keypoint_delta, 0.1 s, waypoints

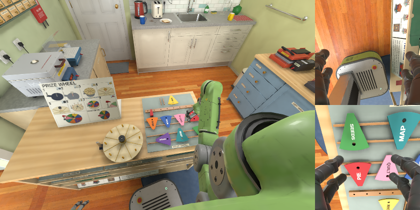R 257 643 407, -1 100 0, -99 -1 -14, 81, tips 19 -49 147, 18 49 147, -18 48 147, -18 -48 147. L -414 925 -85, 0 100 0, -4 0 100, 126, tips 18 74 147, 18 -74 147, -18 -74 147, -18 74 147. Base. Head -20 52. Camera 1610, 2 79 62, 100 -2 0

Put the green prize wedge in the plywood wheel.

R537523486502499498501501503t500500500i500500500m500500500r500500500 L500499500501501499500501499 B500500499 E502500
